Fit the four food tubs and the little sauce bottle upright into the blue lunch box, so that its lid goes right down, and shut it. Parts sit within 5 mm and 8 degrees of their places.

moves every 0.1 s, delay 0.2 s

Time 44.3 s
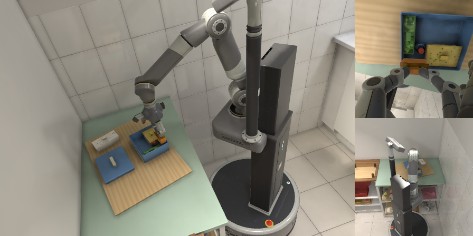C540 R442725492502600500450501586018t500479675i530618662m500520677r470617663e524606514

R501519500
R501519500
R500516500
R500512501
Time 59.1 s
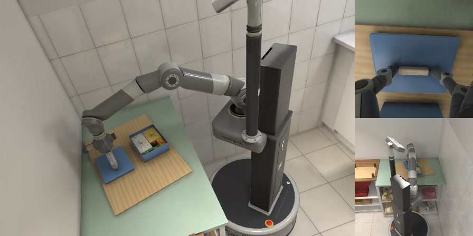C540 R378744471500600500450500587077t500450676i530624657m500550677r470624657e469650499

Rt500500501m500495500
hold
Rt500501500m500499500
Rt500508499i500497503m500490499r500497503
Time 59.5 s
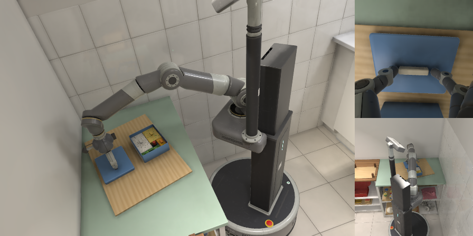C540 R378744471500600500450500587073t500453676i530624657m500549678r470624657e469650499

Rt500515497i500494505m500479497r500495505
R501501500t500521496i500493506m500470494r500493506
R500495500i500492506r500492506
R501485501t500523495i500492506m500470493r500492506
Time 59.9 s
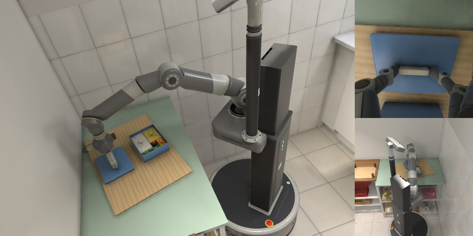C540 R378744471500600500450500587066t500455676i530622659m500544677r470623659e469650499

R506473503i500492506r500492506
R514466507i500492505r500492505
R526468514i500492505r500492505
R537475520i500492505r500492505
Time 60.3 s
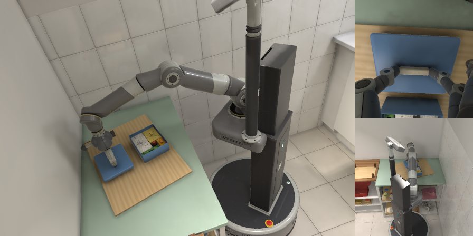C540 R379738471500600500450500587064t500456676i530613666m500543677r470613666e471647499

R545484524t500521496i500492505r500492505
R549492525i500492505r500492505
R550498526i500493504r500494503
R550500526501500499500
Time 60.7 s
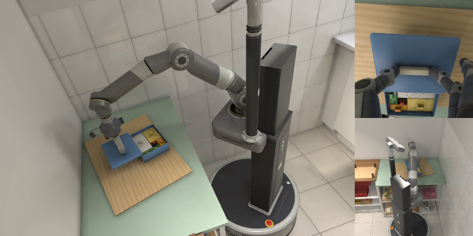C540 R394728480500600500450500587064t500456676i530604672m500543677r470604672e485629505

R545500524
R538500519r500497501
R528500515
R519500510
